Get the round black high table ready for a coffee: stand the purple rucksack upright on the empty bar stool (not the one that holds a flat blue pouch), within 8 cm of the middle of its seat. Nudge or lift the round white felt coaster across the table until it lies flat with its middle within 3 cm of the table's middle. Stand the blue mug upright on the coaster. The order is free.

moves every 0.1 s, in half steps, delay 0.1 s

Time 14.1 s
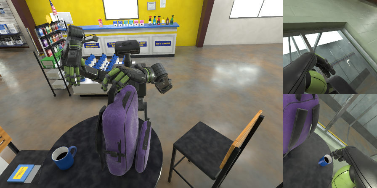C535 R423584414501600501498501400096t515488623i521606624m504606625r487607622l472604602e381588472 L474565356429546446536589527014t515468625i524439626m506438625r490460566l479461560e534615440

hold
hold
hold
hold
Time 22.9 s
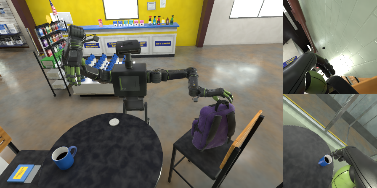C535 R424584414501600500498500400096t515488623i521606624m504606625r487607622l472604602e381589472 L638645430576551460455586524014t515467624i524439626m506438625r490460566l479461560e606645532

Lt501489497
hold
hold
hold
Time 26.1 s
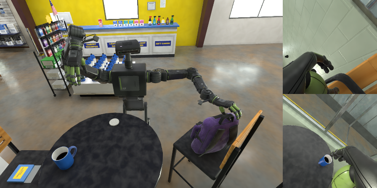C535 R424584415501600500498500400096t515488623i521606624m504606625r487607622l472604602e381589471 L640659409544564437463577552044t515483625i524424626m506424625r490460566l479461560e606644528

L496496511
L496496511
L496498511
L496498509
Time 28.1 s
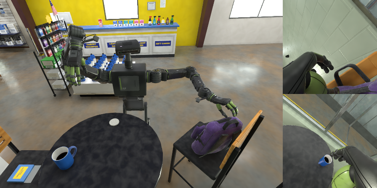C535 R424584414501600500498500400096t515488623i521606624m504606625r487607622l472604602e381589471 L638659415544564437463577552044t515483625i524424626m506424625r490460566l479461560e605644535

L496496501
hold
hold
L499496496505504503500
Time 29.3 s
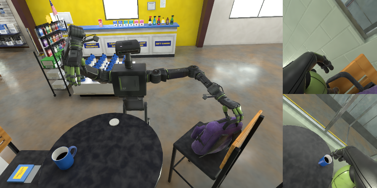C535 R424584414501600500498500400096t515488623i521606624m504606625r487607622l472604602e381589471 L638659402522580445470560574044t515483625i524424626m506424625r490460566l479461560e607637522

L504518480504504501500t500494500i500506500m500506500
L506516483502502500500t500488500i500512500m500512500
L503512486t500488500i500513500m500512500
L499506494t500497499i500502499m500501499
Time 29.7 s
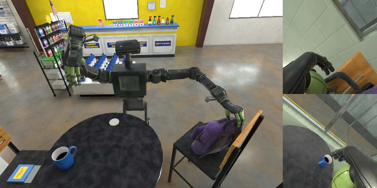C535 R424584414501600500498500400096t515488623i521606624m504606625r487607622l472604602e381589471 L639663398520582446471558576023t515473625i524435626m506434625r490460566l479461560e607638517

L498500500500500500500t501487496i499507498m500506498r500500498l500500498
Lt500498500i500502500m500502500r499500500l501500500
Lt501488497i499508499m500508499r500500498l500500499
Lt502481493i498511497m499510496r500500497l501500498
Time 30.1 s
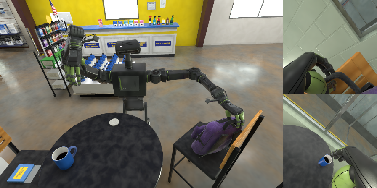C535 R424584415501600500498500400096t515488623i521606624m504606625r487607622l472604602e381589471 L639663398520582446471558576006t516462622i523441624m506440624r490460565l479461559e607638517

L497498504t500501500i500501500m500500501r500500501l500500501
L497496505t500497500i500501500m500501500r500499500l500499500
L496494507t498511504i501493502m501494503r500500502l500500502
L493496515t499510503
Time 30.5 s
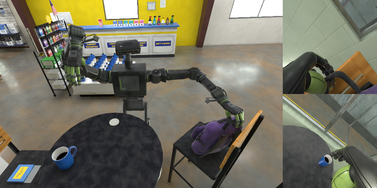C535 R424584414501600500498500400096t515488623i521606624m504606625r487607622l472604602e381589471 L639663398520582446471558576004t516461622i523443624m506442624r490459565l479461559e607638517

L492496521t499511503i501496501
L490494529t500503501r500500501
L489492533t500499500
L489492533
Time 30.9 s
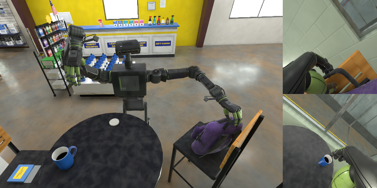C535 R424584415501600500498500400096t515488623i521606624m504606625r487607622l472604602e381589471 L638662403520582446471558576017t515470625i524438625m507438625r490460566l479461560e607636523

L489492533
L490492529t500499500e497500526
L489494524
L492496519
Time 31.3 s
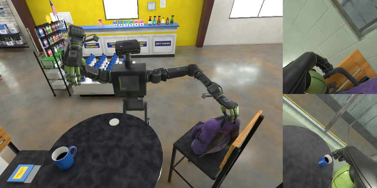C535 R424584415501600500498500400096t515488623i521606624m504606625r487607622l472604602e381589471 L636661409520581446471558576015t515468625i524438625m507438625r490460566l479461560e606636529

L495496515
L494496511
L494496511
L496496511
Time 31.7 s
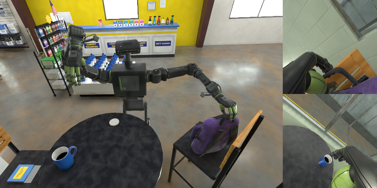C535 R424584414501600500498500400096t515488623i521606624m504606625r487607622l472604602e381589471 L635661411520582446471558576015t515468625i524438625m507438625r490460566l479461560e606635531

L496494509
L496496509
L496496511
L496496511
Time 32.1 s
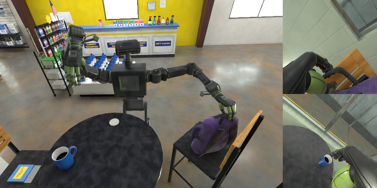C535 R424584414501600500498500400096t515488623i521606624m504606625r487607622l472604602e381589471 L635661413520582446471558576015t515468625i524438625m507438625r490460566l479461560e605635533

L494494509
L494496509
L496496511
L496496511
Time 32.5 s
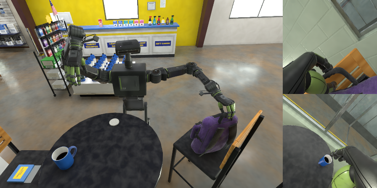C535 R424584414501600500498500400096t515488623i521606624m504606625r487607622l472604602e381589471 L634661415520582446471558576015t515468625i524438625m507438625r490460566l479461560e605634534

L496496509
L494496509
L494496511
L496496509
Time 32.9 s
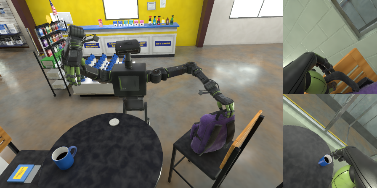C535 R424584415501600500498500400096t515488623i521606624m504606625r487607622l472604602e381589471 L634661417520582446471558576015t515468625i524438625m507438625r490460566l479461560e604634536

L496496509
L496496511
L494498511
hold
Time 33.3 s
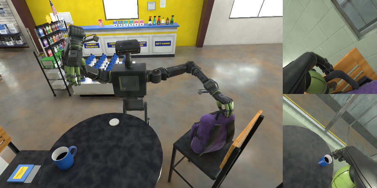C535 R424584415501600500498500400096t515488623i521606624m504606625r487607622l472604602e381589471 L633661418520582446471558576015t515468625i524438625m507438625r490460566l479461560e604633538

hold
L500496502
hold
hold
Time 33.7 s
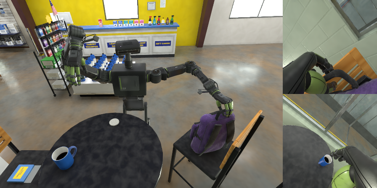C535 R424584415501600500498500400096t515488623i521606624m504606625r487607622l472604602e381589471 L633661419520582446471558576015t515468625i524438625m507438625r490460566l479461560e604633538

R503518507500498500500t500505501i500495501m500495500r500495500l500497502e489504506 Lt500506500i500494500m500495500
R510538510500494500500e475510511 L498496500t500518500i500482500m500483500
R518560514498490500500t500505501i500495501m500495500r500495500l500497502e468522506 L498494498t500523500i500477500m500478500
R525576517498488500500t500504501m500499500r500497500l500497501e464534499 L498492498
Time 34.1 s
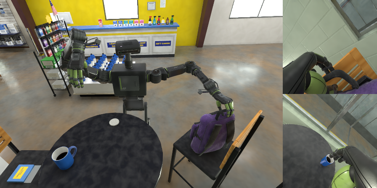C535 R427592416500600500502500400093t515493624i521600625m504601625r488601622l472601604e376591473 L633660418520582446471558576046t515483625i524422626m507423626r490460566l479461560e604633537

R529590518500488500500t500509502i500495501m500499500 L498492498
R531594519500486498500t500503501i500499500 L498490500
R533596519500486498500t500505500i500498500m500498500 L498486502
R531596520500486500500t500508501i500497501m500497501 L497482505
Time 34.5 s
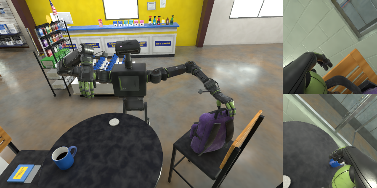C535 R435616420500600500513500401083t515500626i521597626m504600625r488600622l472599605e369600471 L633658418520582446471558576063t515493625i524415625m507415625r490460566l479461560e604633537

R531596520500486500500i500496501m500497500 L493476517
R531598520500486498500t500493499i500503499m500500499l501498501 L490474529
R529598520500486498500m500501500 L489468536
R527600518500488500500 L486464540t500506500i500494500m500493500
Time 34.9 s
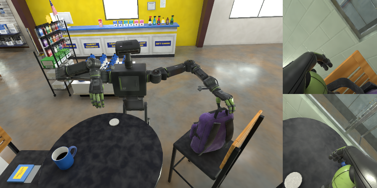C535 R441635423500600500522500402085t515498625i521598626m504599625r488600622l473598605e366609468 L632654423520582446471558576063t515492625i524414625m507415625r490460566l479461560e602631542

R523600515500490500500 L483458542t501513500i500482500m500481500
R522600515500490500500 L480448539t501516499m499480500
R518602514500492498500 L474440540t501517496
R516600511500494498500 L472436539t500508498i500496499
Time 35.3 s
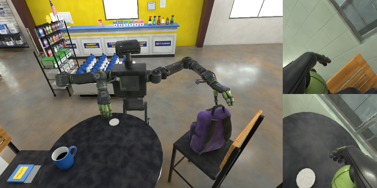C535 R446657426500600500528500404089t515495625i521599625m504599626r488600622l473597606e365619464 L628643431521581446471558576096t516512623i524397625m506395626r490460566l479461560e598626550

R514588511500494500500e501534484 L474434540t499501500m500499500
R513574509500494500500e505526487 L474440536
R509554506 L480452527
R503534505 L486468518
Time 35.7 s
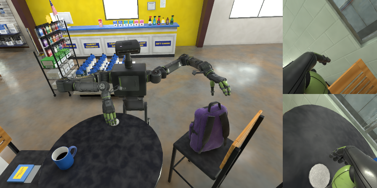C535 R449674427500600500532500405089t515495625i521599625m504599626r488600622l473597606e365625461 L623631438521582446471558576096t515513623i524395625m506393625r490460566l479461560e594623556

R500516502 L492482511
hold
hold
hold
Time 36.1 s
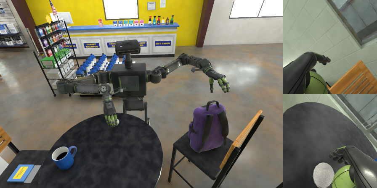C535 R450676427500600500532500405089t515495625i521599625m504599626r488600622l473597606e365627461 L623629440520582446471558576096t515513623i524395625m506394625r490460566l479461560e594623556

hold
hold
R496496501 L498498500
hold
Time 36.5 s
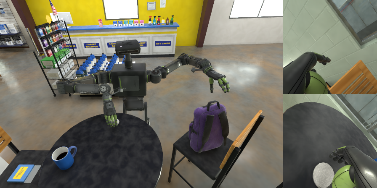C535 R449676427500600500532500405089t515495625i521599625m504599626r488600622l473597606e365627461 L623629439520582446471558576096t515513623i524395625m506394625r490460566l479461560e594623556

hold
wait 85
L497512514496500497500t500483502i500512501m500512500
L497526526491500496500
L495532536487500495500t500486501i500511500m500511500
